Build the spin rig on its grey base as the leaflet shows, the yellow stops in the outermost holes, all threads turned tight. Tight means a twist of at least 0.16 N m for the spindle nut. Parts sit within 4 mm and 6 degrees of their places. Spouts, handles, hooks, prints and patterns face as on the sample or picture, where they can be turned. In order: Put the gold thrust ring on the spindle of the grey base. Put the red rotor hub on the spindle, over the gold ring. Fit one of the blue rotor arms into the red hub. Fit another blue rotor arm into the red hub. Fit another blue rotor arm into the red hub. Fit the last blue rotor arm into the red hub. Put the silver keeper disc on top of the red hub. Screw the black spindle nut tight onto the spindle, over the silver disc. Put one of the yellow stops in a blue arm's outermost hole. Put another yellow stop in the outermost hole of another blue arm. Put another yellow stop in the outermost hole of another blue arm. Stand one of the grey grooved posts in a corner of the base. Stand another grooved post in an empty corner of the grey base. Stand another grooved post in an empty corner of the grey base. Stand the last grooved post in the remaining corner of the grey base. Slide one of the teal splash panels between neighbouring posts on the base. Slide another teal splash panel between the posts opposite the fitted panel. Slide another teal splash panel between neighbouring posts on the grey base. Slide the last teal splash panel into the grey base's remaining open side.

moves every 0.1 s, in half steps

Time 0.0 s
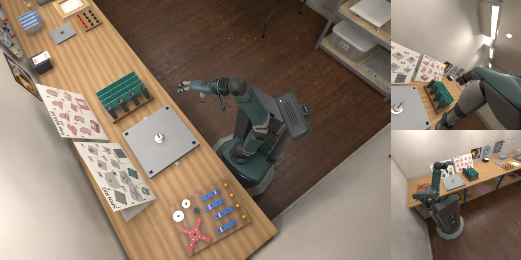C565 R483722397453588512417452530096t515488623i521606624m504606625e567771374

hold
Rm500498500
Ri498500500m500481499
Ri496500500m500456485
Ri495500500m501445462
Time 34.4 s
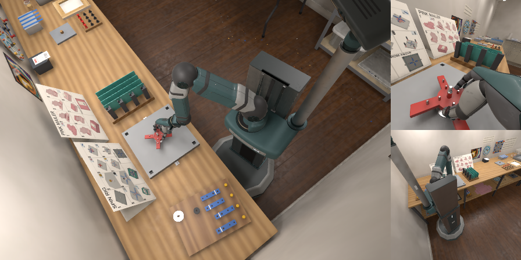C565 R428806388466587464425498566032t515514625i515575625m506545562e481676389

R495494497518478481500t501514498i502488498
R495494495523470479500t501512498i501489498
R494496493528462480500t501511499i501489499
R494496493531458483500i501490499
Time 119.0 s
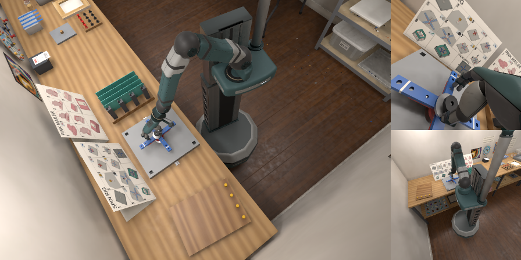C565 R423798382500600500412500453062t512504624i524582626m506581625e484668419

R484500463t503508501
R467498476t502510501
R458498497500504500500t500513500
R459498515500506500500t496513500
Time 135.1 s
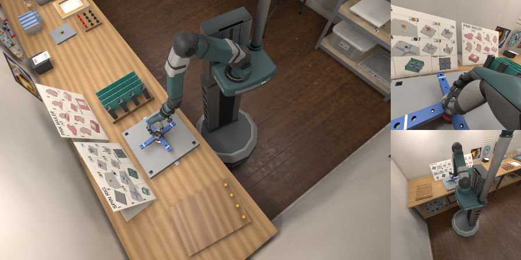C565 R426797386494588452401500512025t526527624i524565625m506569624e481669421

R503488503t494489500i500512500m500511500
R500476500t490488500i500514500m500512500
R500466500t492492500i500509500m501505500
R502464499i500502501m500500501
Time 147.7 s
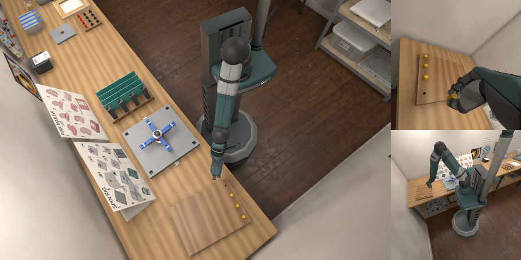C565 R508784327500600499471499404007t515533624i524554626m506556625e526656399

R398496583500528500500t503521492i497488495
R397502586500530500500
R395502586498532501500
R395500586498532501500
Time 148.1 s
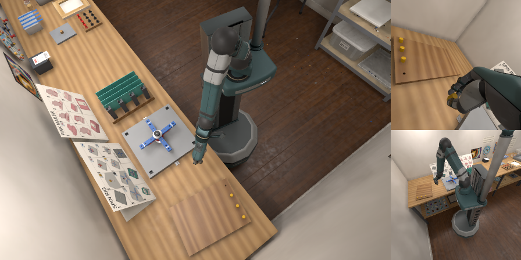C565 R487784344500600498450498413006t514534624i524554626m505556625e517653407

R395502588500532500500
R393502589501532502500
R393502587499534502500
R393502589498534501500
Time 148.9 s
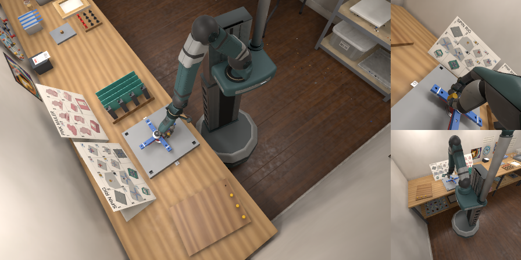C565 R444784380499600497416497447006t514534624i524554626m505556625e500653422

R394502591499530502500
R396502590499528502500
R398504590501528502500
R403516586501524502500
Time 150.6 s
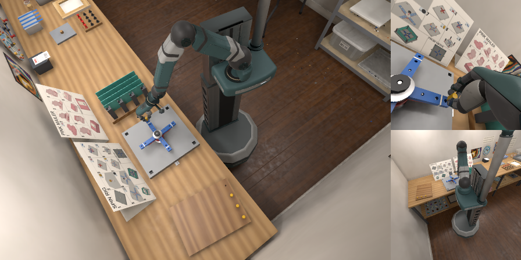C565 R410795408496600497403495476006t514534624i525553625m505556625e479667432

R500512500
R500512500t502514496
R500516500m499493496
R500518500
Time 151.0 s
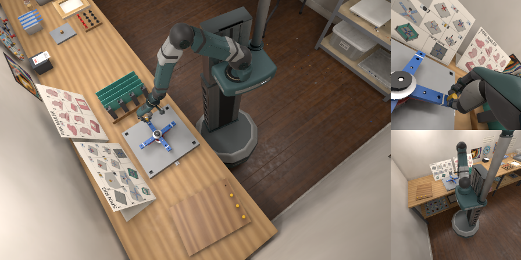C565 R410798408496600497403495476007t514533624i524553626m506556625e478669432

R500520500
R500520500t503517494i498491496m500492496
R500516500t503520494i498490496m500491496
Rt503522492i497489495m499490495
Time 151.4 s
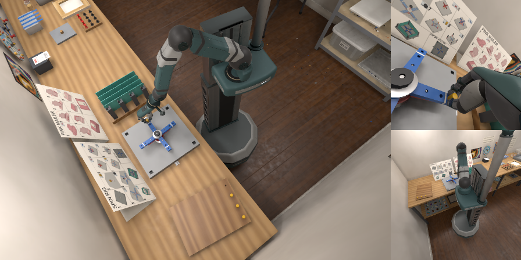C565 R410801408496600496403495476006t514533624i525553625m507556625e476671431

hold
Rt504521492
Rt504520493
R500502500
R499496498t503515495i498492496m500492496
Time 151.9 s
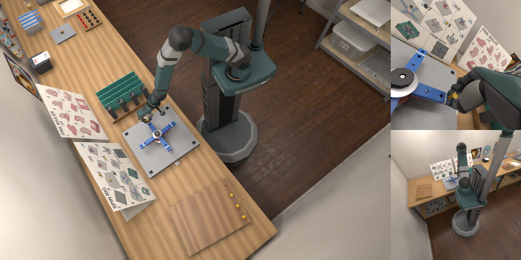C565 R410801408496600496403495476006t514534624i524553625m506556625e476670431

R499496498t501505499i499497499m500497499
R500496500t500499500i500501500m500501500
Rt500497500i500503500m500503500
R498496501t500496500i500505500m500505500
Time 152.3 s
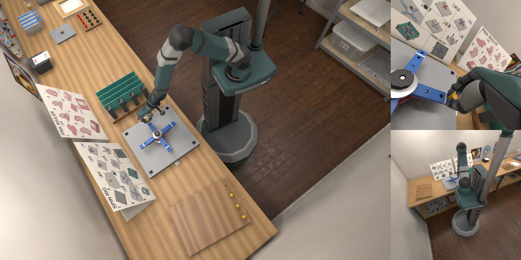C565 R410800408496600496403495476010t513532624i524555626m506558625e477670431

R498488501t501489500i500515500m500512500
R500478500t501491500i499514500m500510500
R502470499t501497500i499509500
R500466500t501501500i500502500
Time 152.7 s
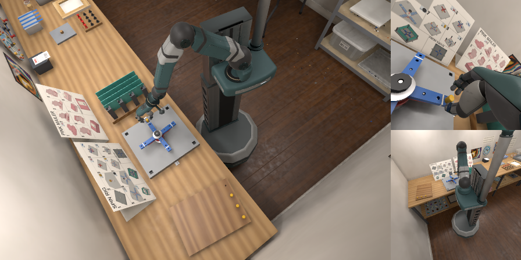C565 R410796408496600496403495476031t514523624i524569625m506569625e479667432

R500466500m501500500
R500470500i500499500
R500482500
hold
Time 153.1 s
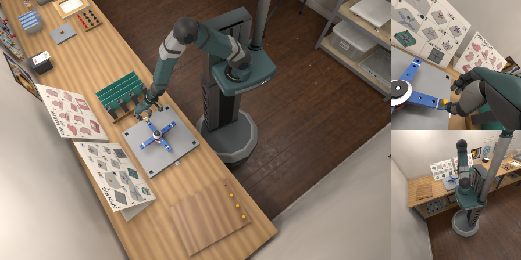C565 R410789408496600496403495476030t515524624i524569626m507569625e483663433

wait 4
R502500499
hold
hold
hold
R512490491500498500500
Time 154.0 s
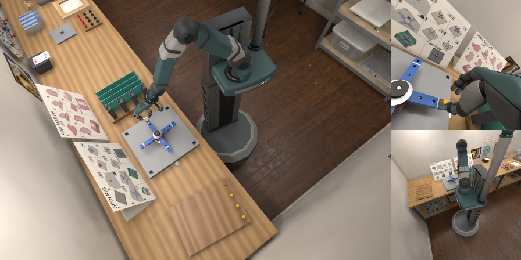C565 R410790408496600496403495476029t515524624i524569626m507569625e483663433

R527482476500494500500
R553486452500486500500
R576496430502480499500
R586500419501476498500
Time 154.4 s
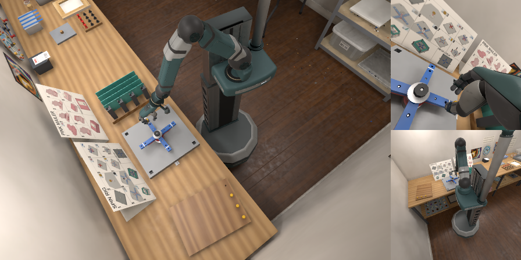C565 R421787399496600496406495466029t515524624i524569626m507569625e488659429

R591500413501474498500
R592500413500472500500
R594500410500472500500
R596500410499472498500
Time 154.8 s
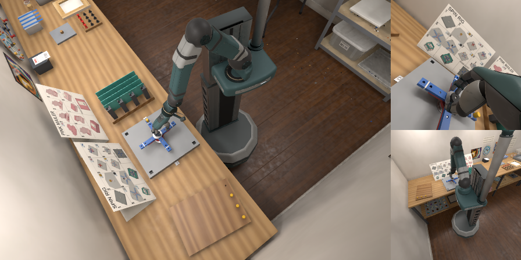C565 R440787381497600497415496448029t515524624i524569626m507569625e496656422

R596500410501470498500
R596500410501470498500
R596500410499470498500
R597500407500468500500
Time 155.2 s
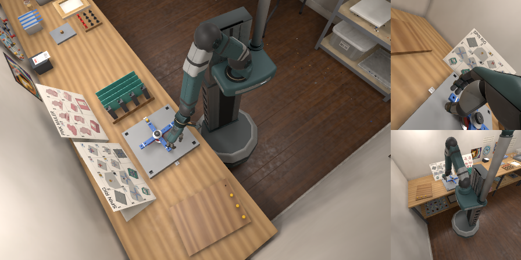C565 R460787363499600497428497430029t515524624i524569626m507569625e505655413

R598500409500468500500
R598500409499470498500
R596500410499470498500
R598500409501470498500
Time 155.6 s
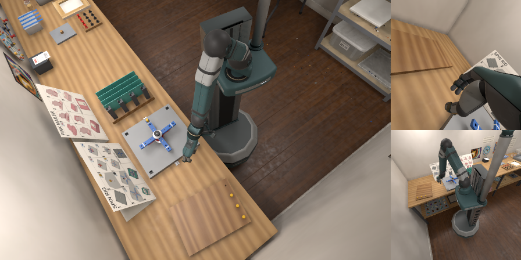C565 R480787345499600498447498416029t515524624i524569626m507569625e513656405

R598500409502470499500
R598500411500472500500
R598500411500472500500
R600500411500474500500
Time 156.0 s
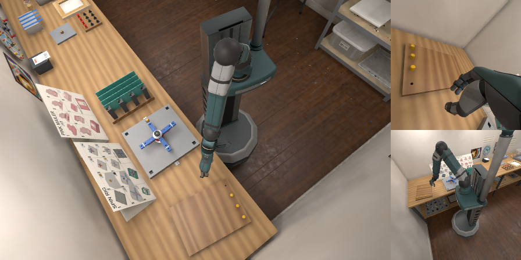C565 R500787327500600499466499406029t515524624i524569626m507569625e522659397

R598500411499476498500
R598506411499476498500
R593518415500478500500
R579548431500482500500
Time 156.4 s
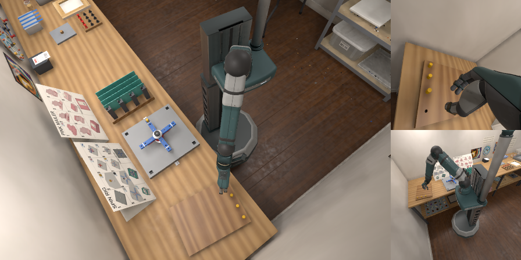C565 R520789309500600500483500401029t515524624i524569626m507569625e530665389

R557574449500488500500
R532574473
R514558490
R506530498498500501500
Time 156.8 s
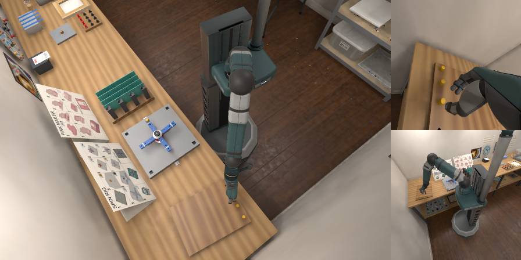C565 R528803302500600501489501401029t515524624i524569626m507569625e533677379

R502510499
hold
R500500500500500500500
R500504500
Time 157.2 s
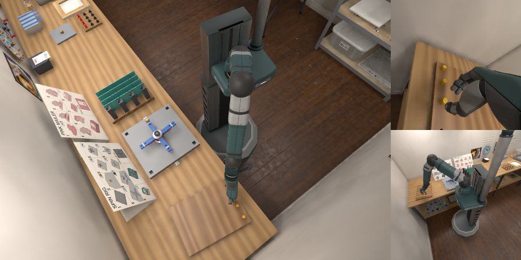C565 R528805302500600500489500401029t515524624i524569626m507569625e533678378

R500516500
R498528501
R498536501
R498538501
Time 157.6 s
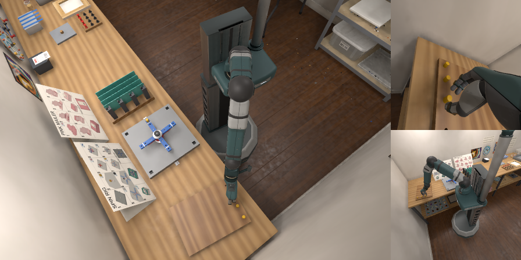C565 R528811302500600500489500401029t515524624i524569626m507569625e533681376

R500530500
R500522500t500505500i500495500m500496500
hold
R500504500i500494500m500496500
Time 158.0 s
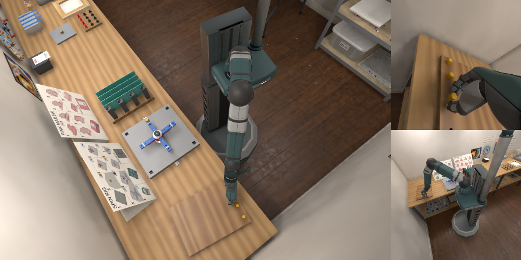C565 R528815302500600500489500401021t515528624i524564626m507565625e532685374

R500502500t500504500i500494500m500496500
Rt500504500i500494500m500496500
Rt500504500i500494500m500496500
Rt500504500i500494500m500495500
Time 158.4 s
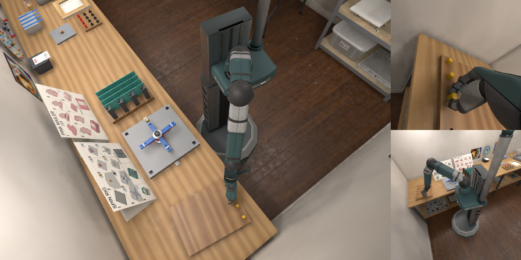C565 R528815302500600500489500401012t515532624i524558626m507561625e532686374

Rt500499500i500499499m500495500
Rm500495500
R500498500m500495500
R500490500t501507498i499496499m500499499
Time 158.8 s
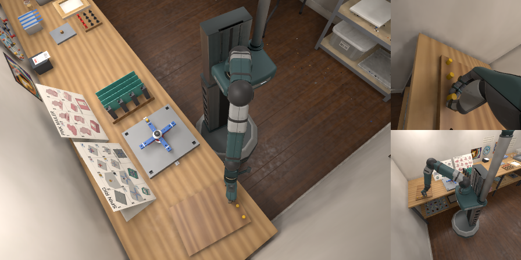C565 R528815302500600500489500401011t515530625i524557625m507556626e532685374

R500478500t501514497i499493499m499497498
R500466500t501516495i499493498m499496497
R500460500t501516495i498491497m499494497
R501462502t502514495
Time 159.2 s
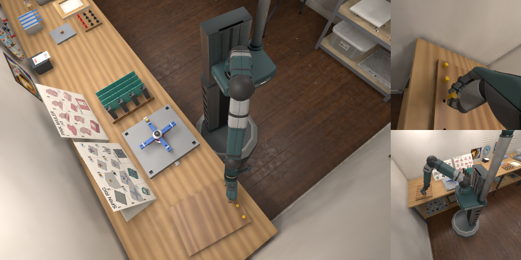C565 R528807302500600500489500401007t514535624i524557626m506556625e533680376

R500466500
R500480500t502513496i498490496
R500494500
hold
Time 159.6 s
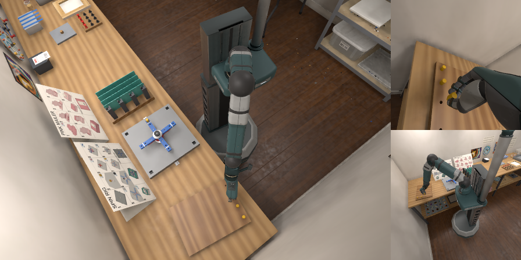C565 R528804302500600500489500401007t514534624i524556625m506556625e533677378

hold
R482498511500504500500
R459494524500510500500
R431492537500514500500
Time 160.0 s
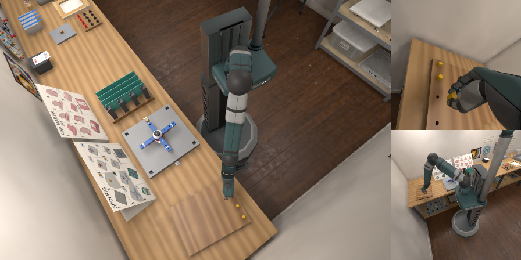C565 R522803305500600500485500401007t514534624i524556625m506555625e531676379

R410492549500520500500
R397490557498522501500
R391490558498524501500t502515495i497490496
R391490558500524500500t502517494i497489496m500494497
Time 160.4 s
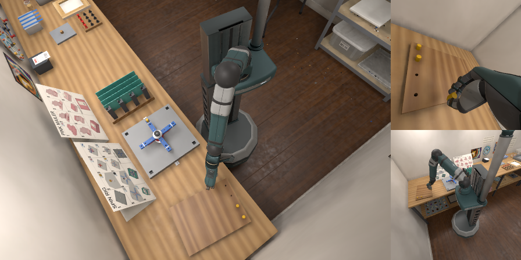C565 R501801317500600499468499405007t514534624i524556625m506555625e521672385

R390490561501524502500t503519493i497488495m500493496
R388490561501524502500t503520493i497487495
R388488561500526500500
R390490561500526500500
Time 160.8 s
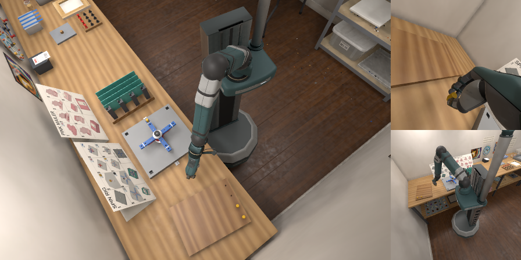C565 R480799328500600499453499412006t514535624i524557626m506556624e510669392

R390490561501524502500
R388490561501524502500
R388488561501526502500
R391488563500526500500
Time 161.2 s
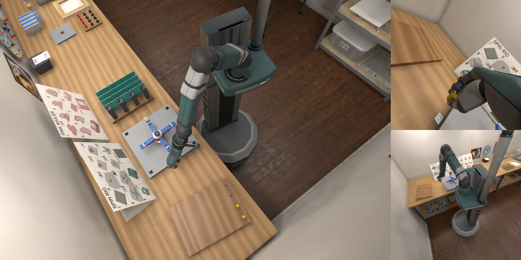C565 R454797342499600499435499424006t514535624i524557626m506556624e500668399

R391490563501524502500
R390490561501522502500
R391490563501522502500
R391490563501522502500
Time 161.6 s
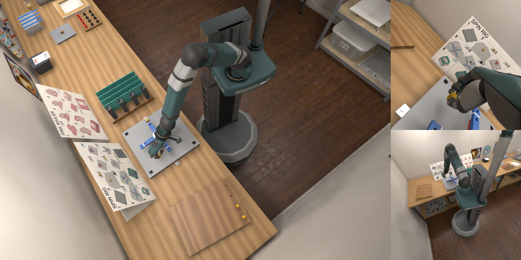C565 R430794354498600499423498436006t514535624i524557626m506556624e491669407

R392490562501522502500
R394490562501520502500t503519493i497486494
R402490558501518502500t502516495i497487495m500494498
R427500545501514502500t503518494i497486494m500493497
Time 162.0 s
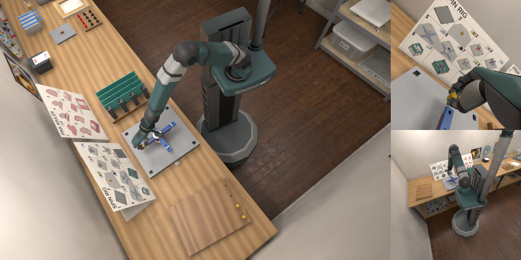C565 R409792366498600499415498448007t514534624i523557626m506556625e482673414

R454508529499510502500t503519493
R479508514t503516494i498487495m500494497
R493502506t502513496i498489496m500496498
R499500502
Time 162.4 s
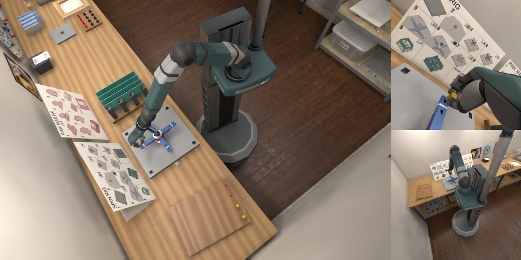C565 R405794369497600499413497451007t514534624i524556626m507556625e479675415

hold
hold
R500504500
R500506500
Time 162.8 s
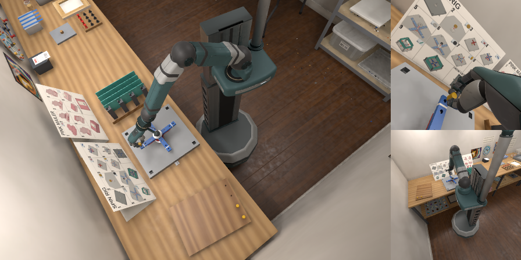C565 R405794369497600499413497451007t514534624i524556625m507556625e479675415

R500508500
R500510500
R500512500
R500514500
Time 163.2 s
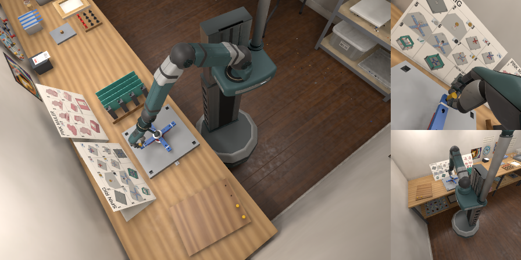C565 R404797369497600499413497451007t514534624i524556625m507556625e478677415

R500516500
R502518499
R502520499t504513496i497489495
R500520500t504514495i497488495m499495498
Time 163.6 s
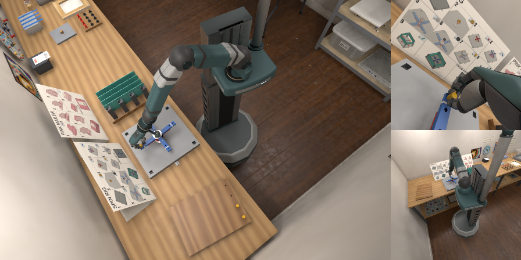C565 R404800369497600499413497451007t514534624i524556625m507556625e477679414

R500516500t504517494m499494497
Rt504519493i497487494
Rt504520493i497486494m500494497
hold
